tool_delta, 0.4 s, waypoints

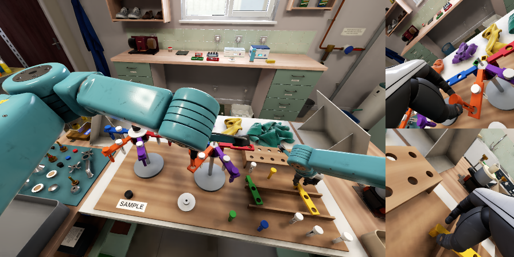R 458 568 304, 0 100 0, 100 0 1, 12, tips 15 28 124, 15 67 126, 7 43 74. L -1 309 264, 1 100 3, 13 3 -99, 8, tips 15 -30 124, 16 -62 126, 7 -44 66. Base. Head 8 41. Camera 630, 0 65 76, 100 0 0

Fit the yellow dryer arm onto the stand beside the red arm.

R500500514500500500496t500504499i501495500m500500500 L500500514500500500492t501494499i501506499m500500501 B500501500
